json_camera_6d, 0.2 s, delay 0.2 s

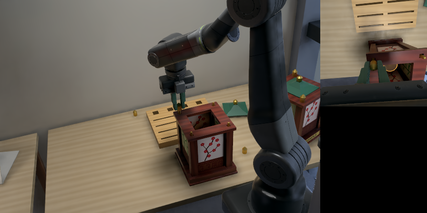R 66 -4 1161, 11 82 56, 96 -23 15, 17. Camera 899, -10 -82 -56
{"arm": {"position": [0.066, -0.004, 1.161], "rotation": [-0.254, -0.524, 0.813, 0.961, -0.230, 0.151], "gripper": 0.017}}

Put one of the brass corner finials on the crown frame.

{"arm": {"position": [0.067, 0.008, 1.170], "rotation": [-0.254, -0.524, 0.813, 0.961, -0.230, 0.152], "gripper": 0.000}}
